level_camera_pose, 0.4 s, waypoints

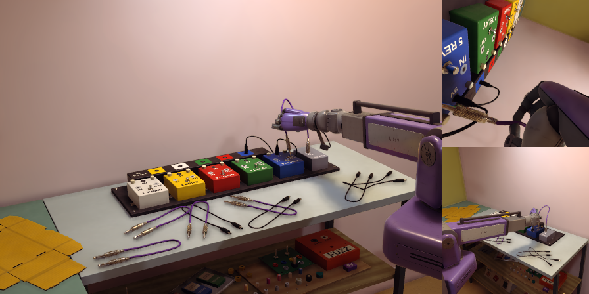R 194 632 1956, -32 31 90, -95 -16 -28, 0, tips 17 38 104, 20 52 103, 7 33 70, -8 29 64, -17 31 56. Base. Camera 797, -1 34 94, 100 2 0
R548658739468531590405484472000t500500500i500500500m500500500r500500500l500500500 B500500500

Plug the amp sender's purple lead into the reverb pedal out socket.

R553658736468531590405484472000t503516488i504483486r500500499l500500501
